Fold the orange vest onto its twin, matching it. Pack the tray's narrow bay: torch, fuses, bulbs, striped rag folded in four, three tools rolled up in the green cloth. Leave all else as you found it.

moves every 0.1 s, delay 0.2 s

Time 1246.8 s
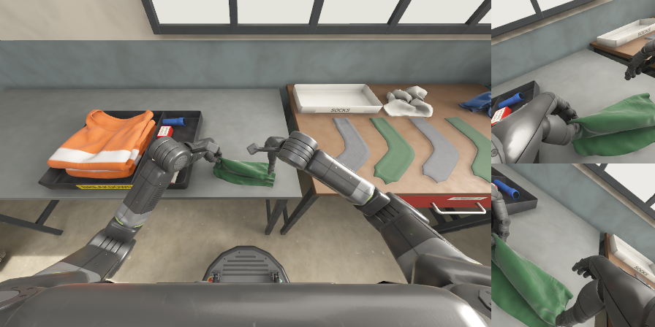C555 R517621336489599504497495600088t515495625i521598626m504598625r487598622l472597606e590604279 L471623336534594504496506400000t515455622i521442626m504448624r487450622l473448610e408619259 E500552

hold
hold
hold
hold
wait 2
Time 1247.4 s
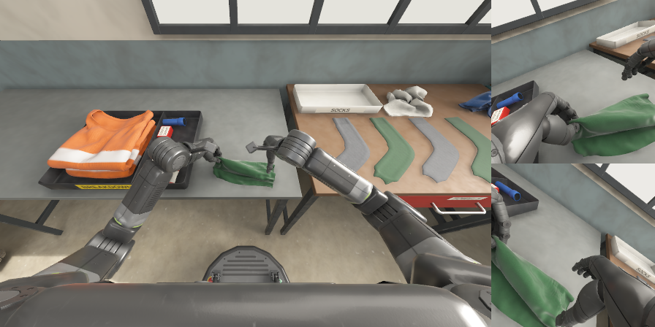C555 R516621337489599505497495600088t515495625i521598626m504598625r487598622l472597606e589605279 L471623336535594504496506400000t515455622i521442626m504448624r487450622l473448610e408619259 E500552

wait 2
R502498500501497500500
R505497501502495500500
R509497502503492500500
R512497503503489501500
R515496504503485501500
R518495505504483502500
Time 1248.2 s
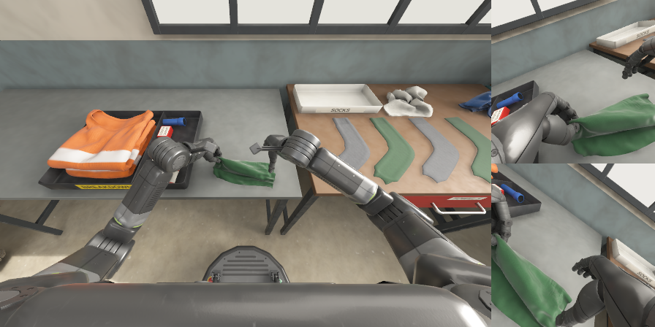C555 R518621338489599506491493599088t515495625i521598626m504598625r487598622l472597606e593603278 L471623336535594504496506400000t515455622i521442626m504448624r487450622l473448610e408619259 E500552

R518496506505482503500
R518496506505483504500
R517497506506483504500
R516498506506483504500
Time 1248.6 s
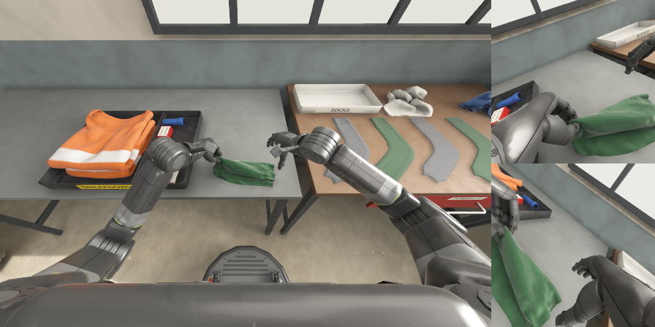C555 R524619340485599508469487594088t515495625i521598626m504598625r487598622l472597606e603599273 L471623336535594504496506400000t515455622i521442626m504448624r487450622l473448610e408619259 E500552

R515499505505482504500
R515499506505482505500
R515499506505483506500
R515499506505483506500
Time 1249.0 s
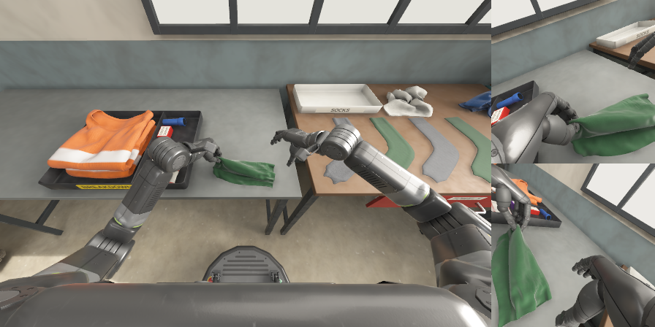C555 R531619343476597511446478581088t515495625i521598626m504598625r487598622l472597606e614591266 L470623336535594504496506400000t515455622i521442626m504448624r487450622l473448610e408619259 E500552

R514499506505483506500
R513500507505483507500
R512500506504483508500
R512500506504483508500
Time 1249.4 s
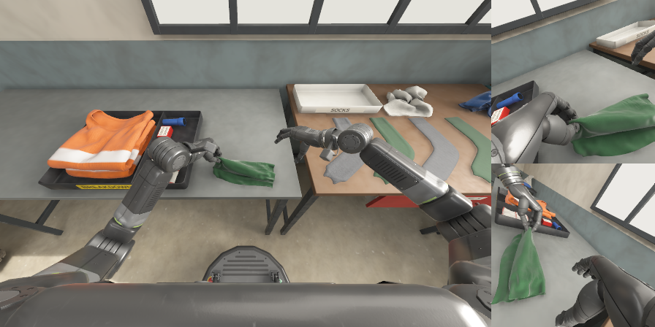C555 R536619345467594511433469567088t515495625i521598626m504598625r487598622l472597606e617588264 L470623336535594504496506400000t515455622i521442626m504448624r487450622l473448610e407619259 E500552

R511500506504483508500
R510501506504484508500
R508501505503486508500
R507500504503488507500
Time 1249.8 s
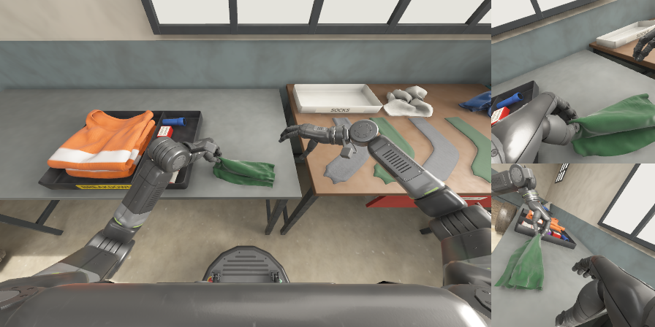C555 R541619348455589507423458549088t515495625i521598626m504598625r487598622l472597606e614592266 L470623336535594504496506400000t515455622i521442626m504448624r487450622l473448610e407619259 E500552

R505500503502491505500
R503500502501493504500
hold
hold
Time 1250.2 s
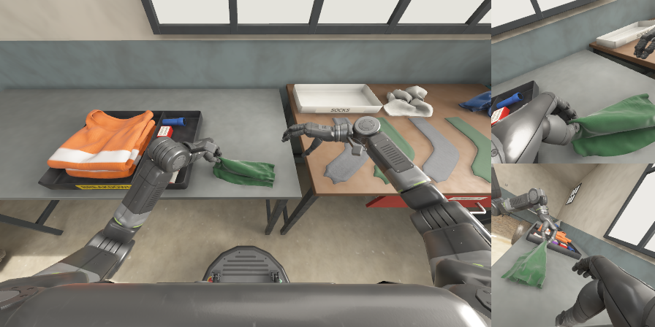C555 R544619350446584502421448534088t515495625i521598626m504598625r487598622l472597606e608595270 L470623336535594504496506400000t515455622i521442626m504448624r487450622l473448610e407619259 E500552

hold
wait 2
R499498498500502498500 L500498499
R498497497500504497500
R497497496499507496500
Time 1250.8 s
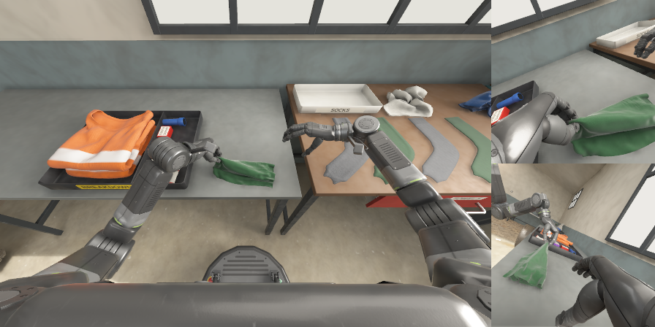C555 R544619350444583500421447531088t515495625i521598626m504598625r487598622l472597606e607595271 L470623336535594504496506400000t515455622i521442626m504448624r487450622l473448610e407619259 E500552

R495496495498509495500e513492490
R493496495497512493500e516488489 L499497499
R491496494497514492500
R489496493497516492500 L499496499
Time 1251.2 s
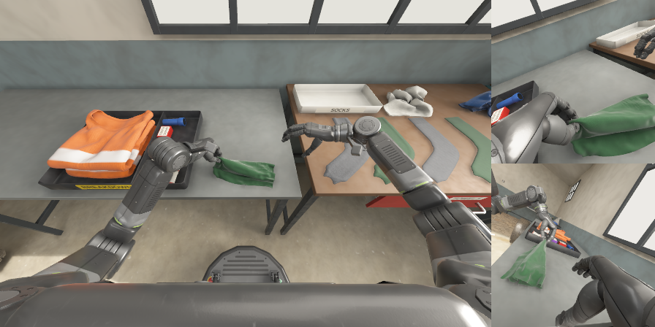C555 R543619349450586504422453540088t515495625i521598626m504598625r487598622l472597606e612592267 L471623336535594504496505400000t515455622i521442626m504448624r487450622l473448610e408619259 E500552

R488495493497516492500
R486496493497516493500 L499496499
R485497493496516493500 L499496499500501499500
R485497493495516494500 L499496499
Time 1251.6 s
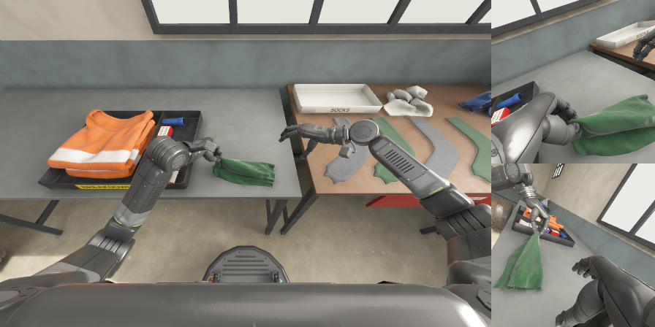C555 R539618347462592509427464559088t515495625i521598626m504598625r487598622l472597606e617587265 L471622336535594504496506400000t515455622i521442626m504448624r487450622l473448610e408619259 E500552

R485497493495516494500 L499495499
R484498493496516494500 L499495499
R483498493496517494500 L499495500
R483498494495517495500 L499495500
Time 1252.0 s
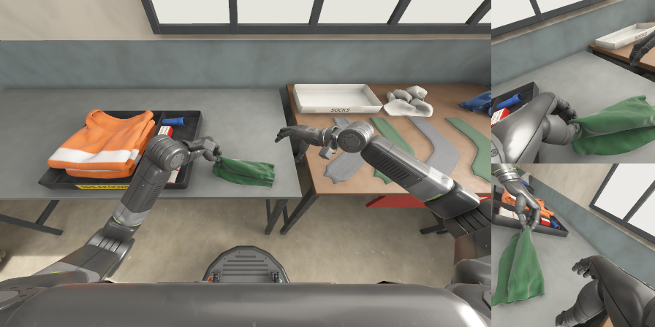C555 R535617345471595510437473573088t515495625i521598626m504598625r487598622l472597606e617585266 L471621336536593503495506400000t515455622i521442626m504448624r487450622l473448610e407619260 E500552

R482499494495517496500 L499495499
R481500494495517496500 L500495499500500499500
R479500493496517496500 L500494499
R477500493496518496500 L501494500500501499500
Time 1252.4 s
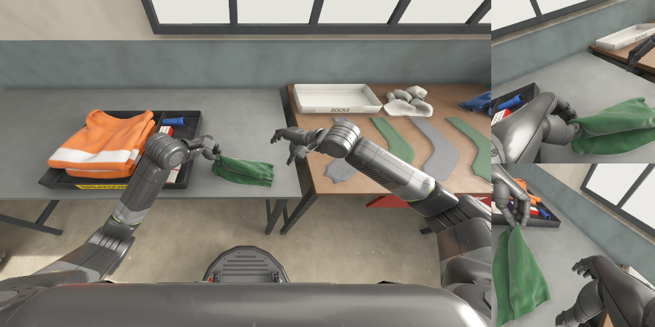C555 R528617342480597510454482587088t515495625i521598626m504598625r487598622l472597606e612590271 L470619336536593503495506400000t515455622i521442626m504448624r487450622l473448610e407618261 E500552

R476500493496518497500 L501493499
R475501493495517497500 L500493499
R475502493495516497500 L500493499500501499500
R476502493496515498500e465508519 L501494500
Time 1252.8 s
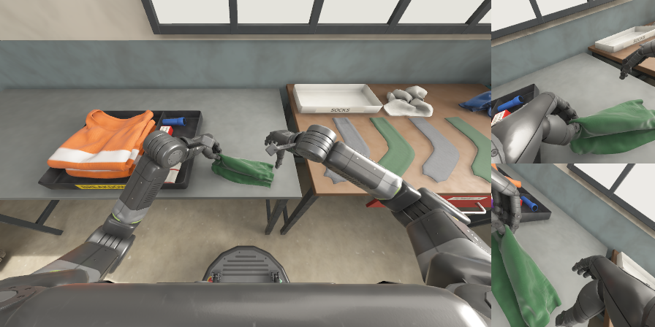C555 R519618339487599508479490597088t515495625i521598626m504598625r487598622l472597606e597598280 L471617336537593503494505400000t515455622i521442626m504448624r487450622l473448610e408618262 E500552

R480501494497513499500 L501494500
R485501496498510499500 L501495499
R489501497498506499500 L501496499
R494500497499503499500 L501497499
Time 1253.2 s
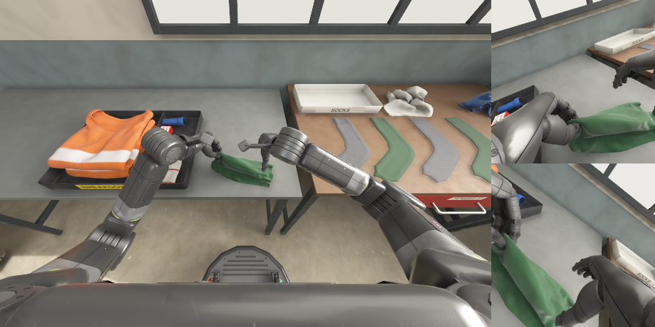C555 R511619337491599505497495600088t515495625i521598626m504598625r487598622l472597606e587600285 L471616336537593503493505400000t515455622i521442626m504448624r487450622l473448610e408617263 E500552

hold
hold
hold
hold
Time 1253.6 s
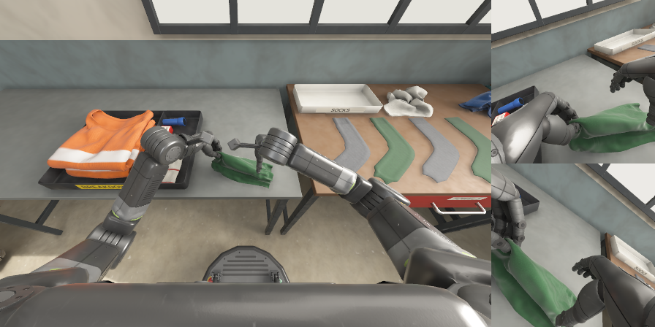C555 R508619336492600504503497600088t515495625i521598626m504598625r487598622l472597606e582601287 L472615336537593503493505400000t515455622i521442626m504448624r487450622l473448610e408617263 E500552

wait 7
L500498498
hold
hold
hold
hold
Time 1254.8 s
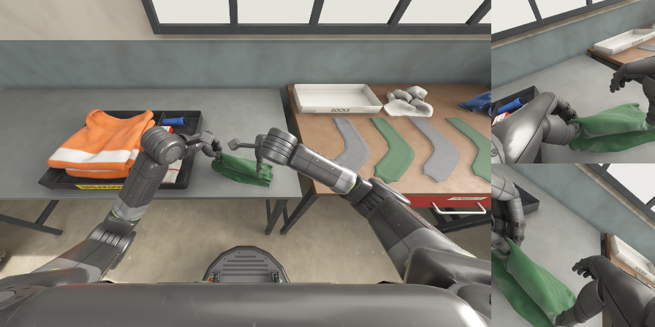C555 R508619336492600504503497600088t515495625i521598626m504598625r487598622l472597606e582601287 L472615336537593503493505400000t515455622i521442626m504448624r487450622l473448610e408617263 E500552

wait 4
Rm500499500l500499500
Rt500502500r500497500
R500501499t500516502i499493501m500496500
R500503499t500502500i500498500m500498500
R500505499t500510501i500495501m500497500
R500505499t500494499i500502499m500499500
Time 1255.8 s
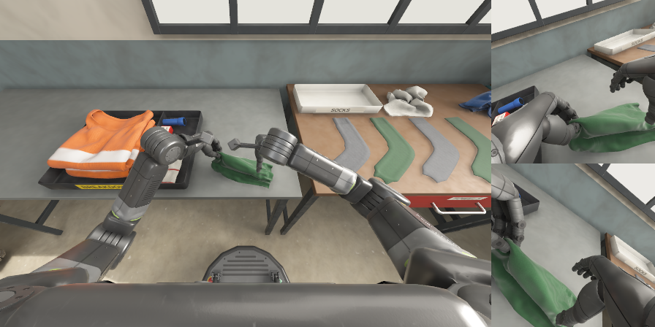C555 R508620336492600504503497600081t515500625i521596626m504597625r487596622l473593608e582601287 L472615336537593503493505400000t515455622i521442626m504448624r487450622l473448610e408617263 E500552

R500506499t500507500i500496500m500497500
R500505499t501519499i500490501m500493500
R500505499t500495499i500502500m500501500
R500505499501500501500i500506499
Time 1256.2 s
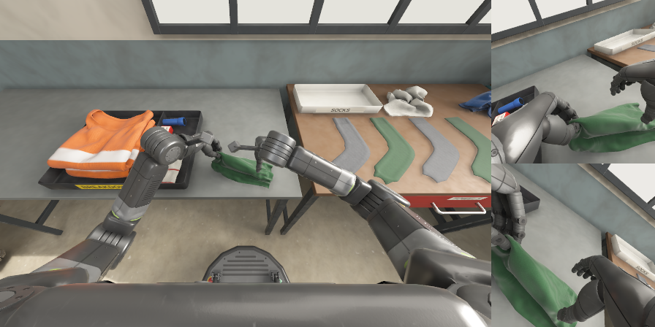C555 R508622336492600504503497600071t515507626i521592626m504593625r487596622l473593608e582602286 L472615336537593503493505400000t515455622i521442626m504448624r487450622l473448610e408617263 E500552

R500506499
R500505498t500494499
R500505499
R500505499
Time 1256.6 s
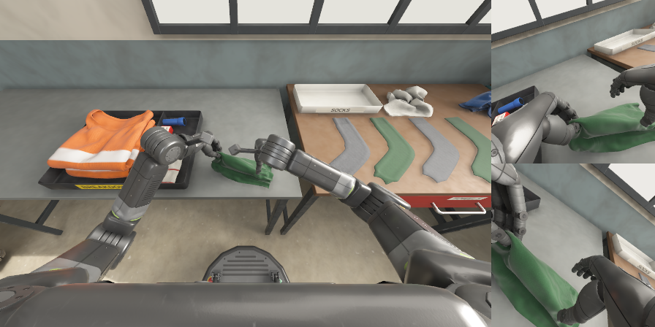C555 R508624336491600504503496600079t515500625i521595626m504595625r487596622l473593608e583603285 L472615336537593503493505400000t515455622i521442626m504448624r487450622l473448610e408617263 E500552

R500506499
R500505499
R500505499
R500505499
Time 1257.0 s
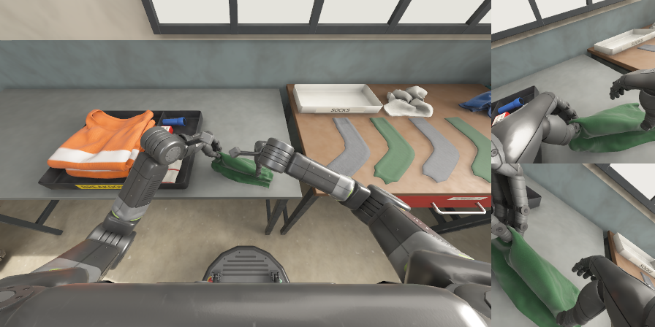C555 R508627336491600504503496600082t515498624i521595626m504595625r487596622l473593608e583604284 L472615336537593503493505400000t515455622i521442626m504448624r487450622l473448610e408617263 E500552

R500506499
R501505499
R501505499
R500505500
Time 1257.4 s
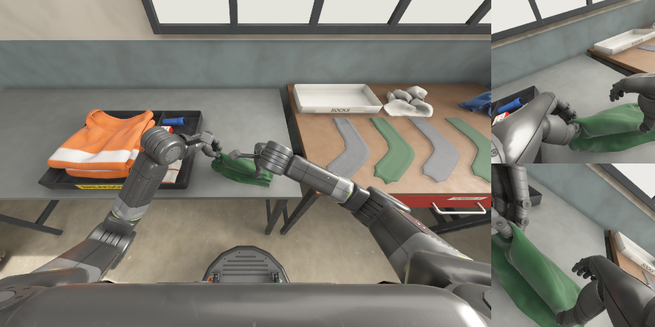C555 R508630336491600504503496600082t515498624i521595626m504595625r487596622l473593608e583605283 L472615336537593503493505400000t515455622i521442626m504448624r487450622l473448610e408617263 E500552

R500505500
R500505499
R500505499
R500506499
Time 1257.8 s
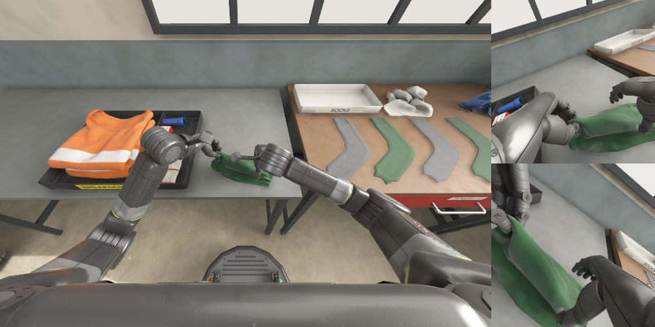C555 R508632336491600504503496600082t515498624i521595626m504595625r487596622l473593608e583606282 L472615336537593503493505400000t515455622i521442626m504448624r487450622l473448610e408617263 E500552

R500505499
R500504499
R500502499
hold
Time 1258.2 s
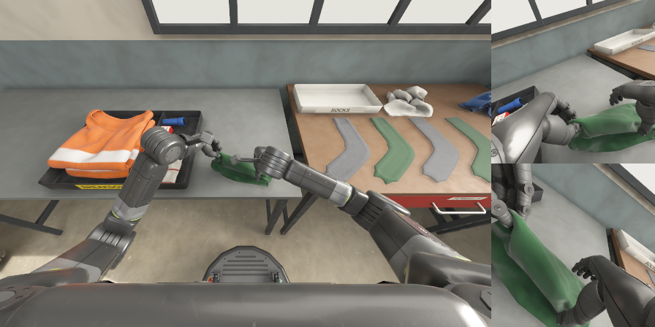C555 R508634336491600504503496600082t515498624i521595626m504595625r487596622l473593608e583607281 L472615336537593503493505400000t515455622i521442626m504448624r487450622l473448610e408617263 E500552

hold
R500499500
Re502497503
hold
R501499499
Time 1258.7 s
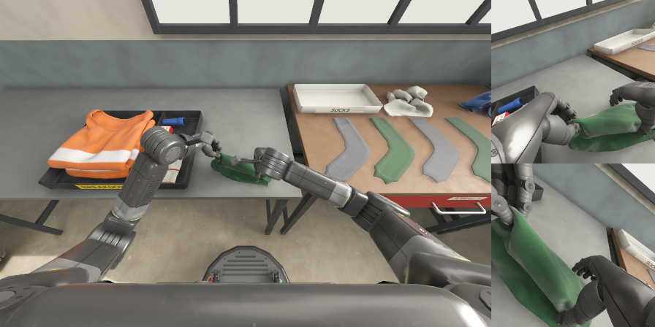C555 R508635336491600504503496600082t515498624i521595626m504595625r487596622l473593608e583607281 L472615336537593503493505400000t515455622i521442626m504448624r487450622l473448610e408617263 E500552

hold
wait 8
R500499499499500500500
R500500499
hold
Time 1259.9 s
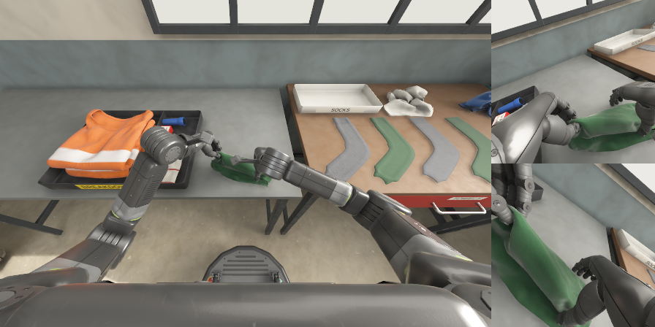C555 R508635336491600504503496600082t515498624i521595626m504595625r487596622l473593608e584606281 L472615336537593503493505400000t515455622i521442626m504448624r487450622l473448610e408617263 E500552

R500501499499500499500
R500501499498500499500
R500501499498500499500
R500501499
